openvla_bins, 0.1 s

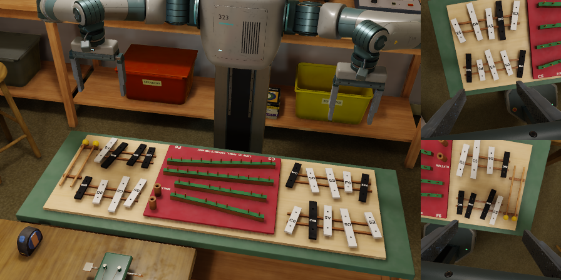R -340 -160 1463, -1 77 64, -98 -12 13, 128. L 408 -67 1364, -1 77 64, -98 -12 13, 101. Base. Camera 1909, 1 -77 -64

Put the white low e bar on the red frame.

128 128 128 128 128 128 255 128 135 133 128 125 126 148 128 128 128
